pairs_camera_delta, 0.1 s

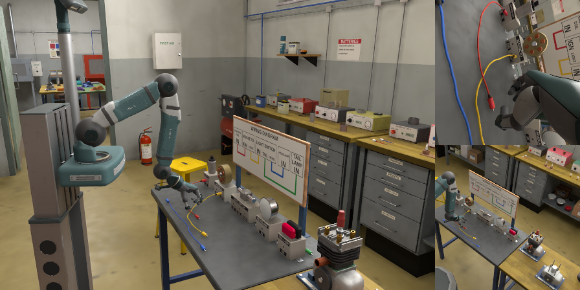R -97 281 1576, 35 93 -3, 65 -23 73, 17, tips 17 25 106, 17 70 107, 6 43 74. Base. Camera 1521, 0 -96 -27

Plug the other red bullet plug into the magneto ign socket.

position x=+2 y=+13 z=+0 rotation rx=-0.7 ry=-0.5 rz=-0.5 grip=+1 thumb thumb_x=+0 thumb_y=+0 thumb_z=+0 index index_x=+0 index_y=+0 index_z=+0 middle middle_x=+0 middle_y=+0 middle_z=-1 | base forward=+0 left=+0 turn_left=+0.0
